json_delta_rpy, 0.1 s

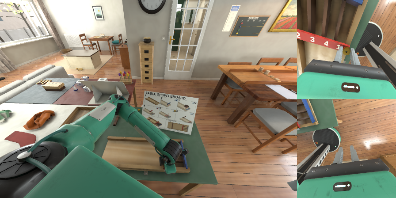R 384 -358 340, 0 1 -100, 40 -92 -1, 24. L 340 26 74, -1 1 -100, -85 -52 0, 25. Base. Head 26 40. Camera 131 34 740, 69 33 -65, 43 -90 0

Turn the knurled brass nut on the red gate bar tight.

{"left": {"rotation": {"roll": -0.2, "pitch": 0.2, "yaw": -11.2}, "grip": 0.00}}
